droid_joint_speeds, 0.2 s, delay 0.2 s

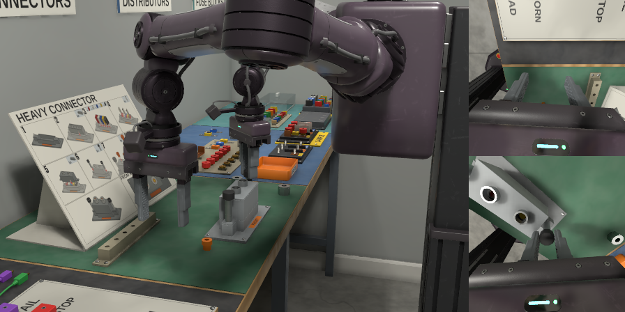R joints 112 27 -111 128 -70 8 145, 335 -74 96, 0 0 -100, 70 -71 0, 25. L joints 138 72 -137 126 -83 11 -137, 371 322 132, 0 0 -100, 100 -9 0, 63. Torso joints 738. Base. Camera 11 1108 464, 28 -92 -26, -96 -29 0

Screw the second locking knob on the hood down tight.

[0.00, 0.00, 0.00, 0.00, 0.00, 0.00, 0.00, 0.66, 0.00, 0.00, 0.00, 0.00, 0.00, 0.00, 0.00, 0.43, 0.000, 0.000, 0.000, 0.00]
